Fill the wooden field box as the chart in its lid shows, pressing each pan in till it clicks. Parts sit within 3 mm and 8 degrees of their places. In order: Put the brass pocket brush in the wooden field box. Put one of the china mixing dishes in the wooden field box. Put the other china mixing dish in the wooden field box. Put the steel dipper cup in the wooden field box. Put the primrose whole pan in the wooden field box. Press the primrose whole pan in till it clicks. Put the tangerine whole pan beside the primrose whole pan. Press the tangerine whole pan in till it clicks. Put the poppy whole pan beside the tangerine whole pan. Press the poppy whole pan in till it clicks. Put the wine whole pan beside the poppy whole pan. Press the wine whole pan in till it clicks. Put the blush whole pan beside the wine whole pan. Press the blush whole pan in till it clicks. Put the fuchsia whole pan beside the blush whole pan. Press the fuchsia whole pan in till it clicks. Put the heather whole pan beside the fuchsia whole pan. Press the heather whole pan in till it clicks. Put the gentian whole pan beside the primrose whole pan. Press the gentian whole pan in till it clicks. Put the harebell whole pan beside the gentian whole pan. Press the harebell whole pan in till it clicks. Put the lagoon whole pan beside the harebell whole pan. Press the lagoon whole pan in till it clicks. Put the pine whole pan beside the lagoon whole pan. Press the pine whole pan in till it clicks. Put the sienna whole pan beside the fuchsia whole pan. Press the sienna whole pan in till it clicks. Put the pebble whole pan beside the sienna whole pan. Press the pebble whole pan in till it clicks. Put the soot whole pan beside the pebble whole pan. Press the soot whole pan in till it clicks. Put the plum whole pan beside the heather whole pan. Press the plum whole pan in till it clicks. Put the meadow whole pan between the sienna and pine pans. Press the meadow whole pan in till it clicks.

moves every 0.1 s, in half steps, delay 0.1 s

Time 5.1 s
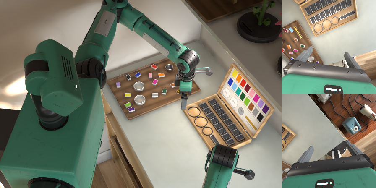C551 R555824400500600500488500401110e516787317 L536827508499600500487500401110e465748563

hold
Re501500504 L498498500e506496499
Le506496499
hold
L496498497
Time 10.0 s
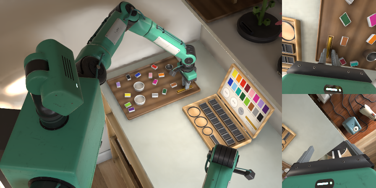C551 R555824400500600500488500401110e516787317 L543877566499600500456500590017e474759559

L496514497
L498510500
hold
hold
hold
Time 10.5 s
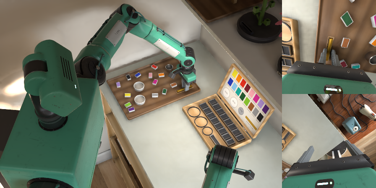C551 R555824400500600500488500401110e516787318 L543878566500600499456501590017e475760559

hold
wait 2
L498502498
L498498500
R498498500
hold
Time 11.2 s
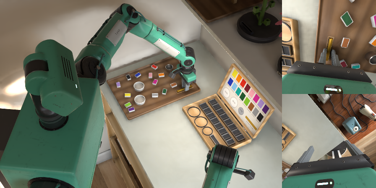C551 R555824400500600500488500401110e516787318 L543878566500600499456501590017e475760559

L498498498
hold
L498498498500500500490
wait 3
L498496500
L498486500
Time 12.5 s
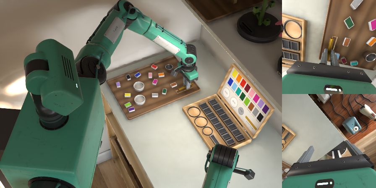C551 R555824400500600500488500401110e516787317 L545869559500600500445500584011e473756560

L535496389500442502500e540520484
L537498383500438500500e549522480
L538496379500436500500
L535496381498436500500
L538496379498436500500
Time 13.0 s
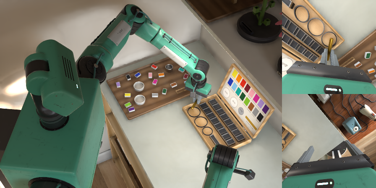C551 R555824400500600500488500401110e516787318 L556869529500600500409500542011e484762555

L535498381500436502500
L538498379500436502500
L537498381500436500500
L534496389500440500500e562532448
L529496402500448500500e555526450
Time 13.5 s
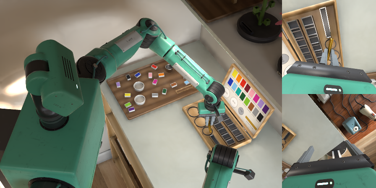C551 R555824400500600500488500401110e516787318 L567869497500600500401500484011e500772543

L522496425498460500500
L513498450500472500500
L507502477500486498500
L500508492
hold
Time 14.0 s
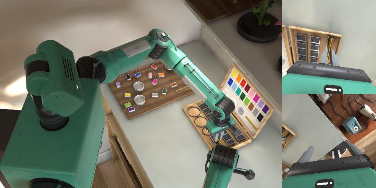C551 R555824400500600500488500401110e516787318 L572870482500600500409500458011e506776537

L498500500500500500500
L498498500
hold
hold
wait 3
L498506502
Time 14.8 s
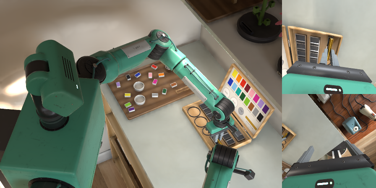C551 R555824400500600500488500401110e516787318 L572870482500600500409500458011e506776536

L497516505500498500500
L495522505
L498520502
L498514500
L498510498
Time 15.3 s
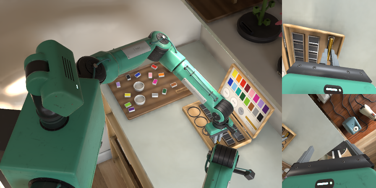C551 R555824400500600500488500401110e516787318 L571875483500600500410500457011e506779536

L498508498
L498506498
hold
hold
L498506498500500500519
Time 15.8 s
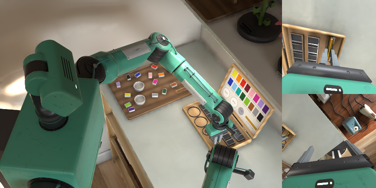C551 R555824400500600500488500401110e516787318 L571876484500600500410500457011e507779535

hold
hold
hold
L496492499
L496478499
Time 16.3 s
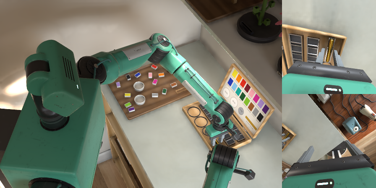C551 R555824400500600500488500401110e516787318 L572878483500600500410500457030e507779535

L494462501
L481454512500490500500
L462454527500480500500
L435470546500468500500
L416488560500458500500e438466554
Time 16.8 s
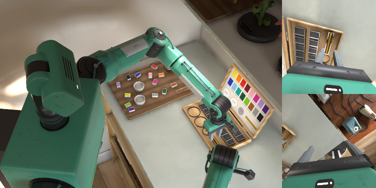C551 R555824400500600500488500401110e516787318 L566868488500600500415500448030e499773544

L401498571500450500500e429462555
L397500574500446502500e421456555
L392500576500444502500
L392498576500444500500
L392498576500444500500
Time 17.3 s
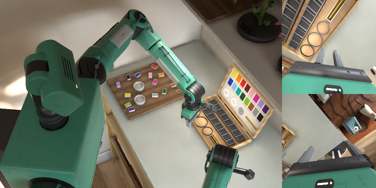C551 R555824400500600500488500401110e516787318 L538868508500600500450501414030e476760558

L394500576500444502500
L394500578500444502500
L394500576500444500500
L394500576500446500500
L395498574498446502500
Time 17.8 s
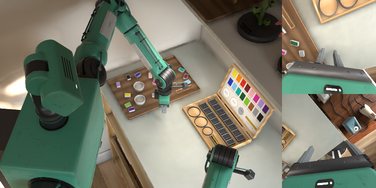C551 R555824400500600500488500401110e516787318 L510868529500600501500501400030e457742564

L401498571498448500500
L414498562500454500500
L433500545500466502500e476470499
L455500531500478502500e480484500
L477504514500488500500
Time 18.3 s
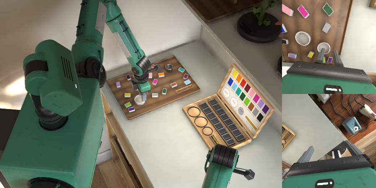C551 R555824400500600500488500401110e516787318 L487868545500600500540500408030e448730564

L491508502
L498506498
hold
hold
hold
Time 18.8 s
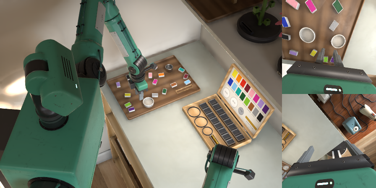C551 R555824400500600500488500401110e516787318 L486869547500600500543500410030e448731564

L503498496502488500534
L509500496502470500500
L516500491500452500500
L520500490500438500500
L523500488500428500500
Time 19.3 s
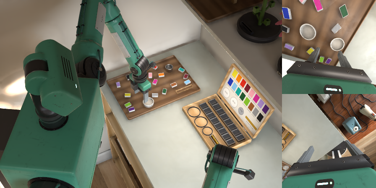C551 R555824400500600500488500401110e516787318 L489869545500600500571500429064e449733564

L525500489500424500500
L524498491500426500500
L520498490500434500500
L516498491498450500500
L509500494500466500500
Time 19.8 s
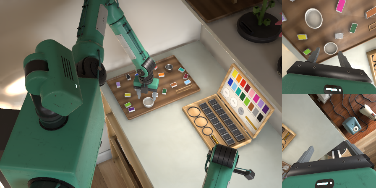C551 R555824400500600500488500401110e516787318 L496870543500600500599500484064e451736564

L503504496500482500500
L498508498
L496506499
hold
hold
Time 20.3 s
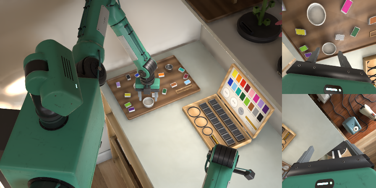C551 R555824400500600500488500401110e516787318 L496871543499600500600501492064e452737564

L496510497
L496520499
L498524500
L498522500
L498514498
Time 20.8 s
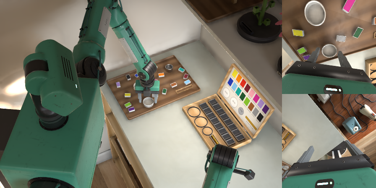C551 R555824400500600500488500401110e516787318 L496877543499600500600501492064e455741564

hold
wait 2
L496498499500500500482
hold
hold
L498498498
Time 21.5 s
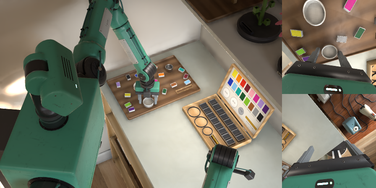C551 R555824400500600500488500401110e516787318 L496877543499600500600501492064e456741564

hold
hold
hold
hold
L498488498
L498474500500500498490
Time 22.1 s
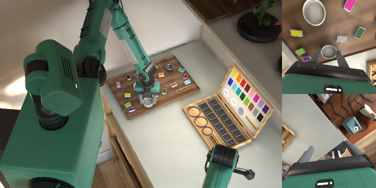C551 R555824400500600500488500401110e516787318 L496877543499600500600501492053e455741564

L508462493500504498500
L524458485500514500500
L547466473502524500500
L569482461502534500500
L587494453500544500500
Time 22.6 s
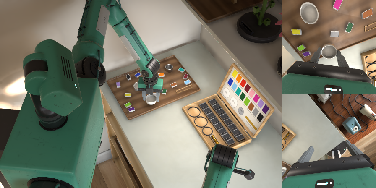C551 R555824400500600500488500401110e516787318 L504869539500600500598500479053e456740564

L599498449500548500500
L601498448500550498500
L601496446500550498500
L601496446500550498500e570552478
L601496446500552498500e578548471
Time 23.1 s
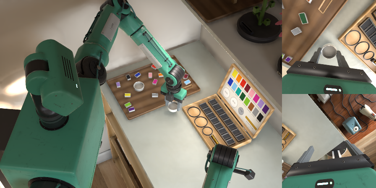C551 R555824400500600500488500401110e516787318 L531869526499600500578500437053e472755560

L597496447502550498500e576546467
L587496453502544500500e571540466
L571502462500536500500
L551512472500526498500
L528518483500516498500
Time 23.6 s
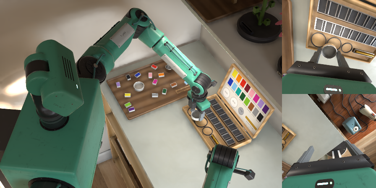C551 R555824400500600500488500401110e516787318 L555870514499600500547500412053e488765552

L510514492
L498508498
hold
hold
hold
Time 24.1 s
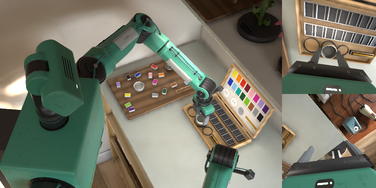C551 R555824400500600500488500401110e516787318 L558873512500600500543500410053e490767551

L498498498
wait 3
L498510502
L497520504
L498518502
L498512500
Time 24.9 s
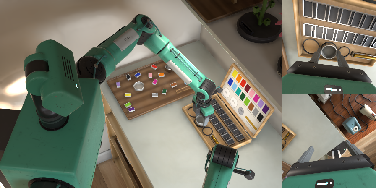C551 R555824400500600500488500401110e516787318 L558877513500600500543500410053e491768550

L498508500
L498504500
L498506500
hold
hold
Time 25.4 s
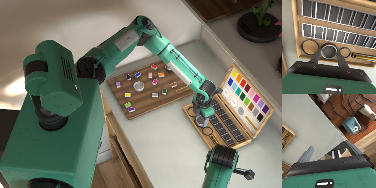C551 R555824400500600500488500401110e516787318 L558877513500600500543500410053e491769550

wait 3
L498502500
L498498500
hold
hold
L498500500
L498502500
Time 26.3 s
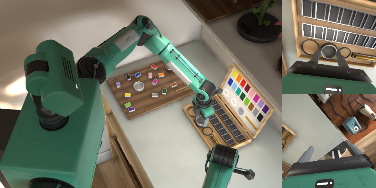C551 R555824400500600500488500401110e516787318 L558877513500600500543500410053e491769550

L498504500
L498508500
hold
hold
hold
hold
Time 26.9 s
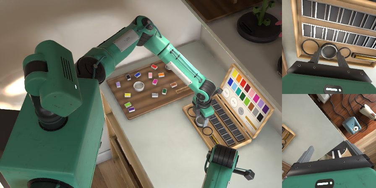C551 R555824400500600500488500401110e516787318 L558877513500600500543500410053e491769550

hold
L498502500
L498498500
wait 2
L498500500
L498502500
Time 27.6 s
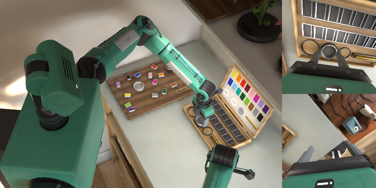C551 R555824400500600500488500401110e516787318 L558877513500600500543500410053e491769550

L498504500
L498508500
hold
hold
hold
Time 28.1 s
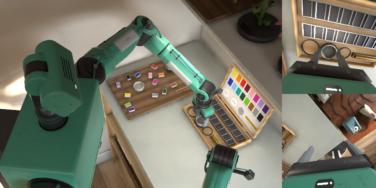C551 R555824400500600500488500401110e516787318 L558877513500600500543500410053e491769550

hold
hold
L498508500500500500510
L498508500500500500504
hold
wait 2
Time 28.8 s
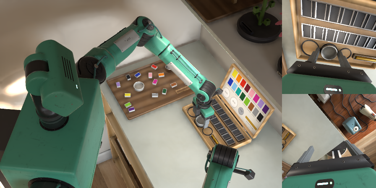C551 R555824400500600500488500401110e516787318 L558878513499600500543501410063e491769549

hold
hold
hold
L496490497
L496472497
L489456506
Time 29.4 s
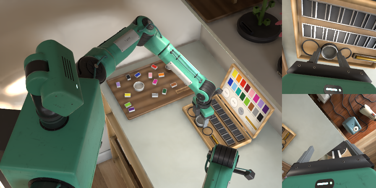C551 R555824400500600500488500401110e516787318 L558876513499600500543500409057e490768550

L472452519
L448464536
L425482554
L410496567
L400500575
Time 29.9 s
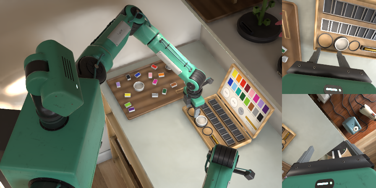C551 R555824400500600500488500401110e516787318 L542869525500600500543500410057e476758559

L396500578
L394500578
L393498580
L396498578
L396500578
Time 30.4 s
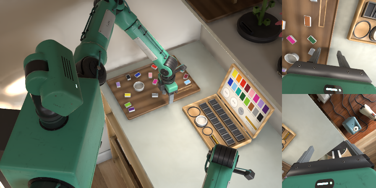C551 R555824400500600500488500401110e516787317 L514869547500600500542500409057e457742564

L394500578e450454504
L400498575e455462501
L408498569
L423500555
L447502540
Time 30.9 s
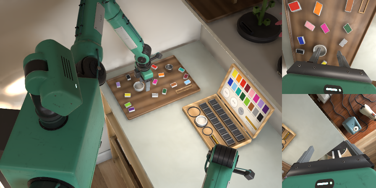C551 R555824400500600500488500401110e516787317 L488869566500600500543500409057e447731564

L468506524
L486510507
L496508497
L496504497
hold
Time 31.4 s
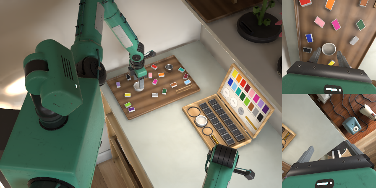C551 R555824400500600500488500401110e516787318 L485871570500600500543500410057e447732564

hold
hold
L496508499500500500507
L496520499
L498526500
L498522498
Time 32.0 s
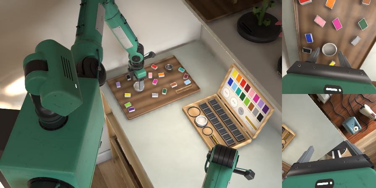C551 R555824400500600500488500401110e516787318 L484875570499600500543500409064e449734564

L498512498
hold
hold
hold
L498498500500500498482
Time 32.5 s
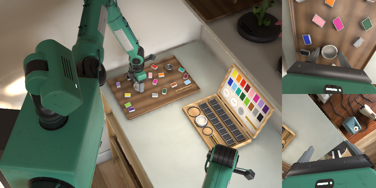C551 R555824400500600500488500401110e516787317 L484877570499600500543500409064e450736564

L498498500
L496498497500500500500
hold
L498490498
L498476500500500500490
L508462491500496500500
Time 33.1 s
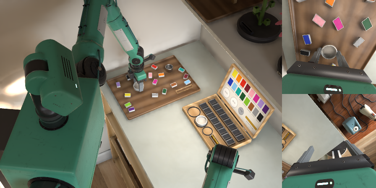C551 R555824400500600500488500401110e516787318 L484876570500600500542500409053e449734564

L527452479500490500500
L551460464500484500500
L576480450500476500500
L595494438500468500500
L604498432500464500500
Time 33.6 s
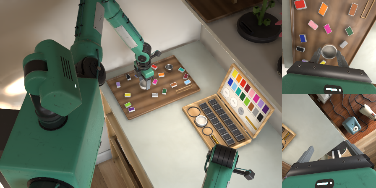C551 R555824400500600500488500401110e516787318 L498868561500600500556500417053e451735564

L609498429500462500500
L609496427500462500500
L607496426500462498500
L609496427500462498500
L605496430500464500500
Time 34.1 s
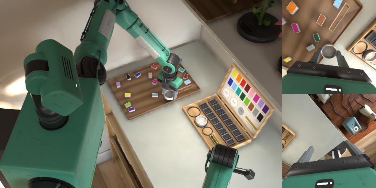C551 R555824400500600500488500401110e516787318 L528868542500600500582500442053e466750562

L595496436500466500500e575548475
L579502447500472498500
L557510461500480498500
L529518478500488500500
L510516490
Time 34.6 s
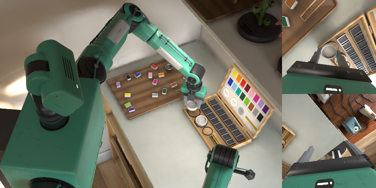C551 R555824400500600500488500401110e516787318 L550870528500600500594500465053e481761556

L498508498
L496502499
hold
hold
hold
hold
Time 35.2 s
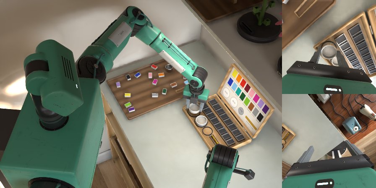C551 R555824400500600500488500401110e516787318 L551872528500600500594500466053e482761556

hold
L496510497
L496522497
L498522498
L498514500
L496508497
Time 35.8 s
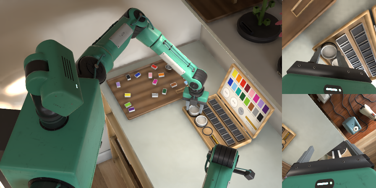C551 R555824400500600500488500401110e516787318 L551877528500600500594500466053e483764555

L496504497
hold
hold
hold
L498502500500500500510
L498502500500500500504
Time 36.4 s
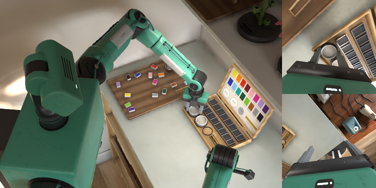C551 R555824400500600500488500401110e516787318 L551877528500600500594500466053e483764555

hold
hold
L496488497
L496472497
L494458509500504500500
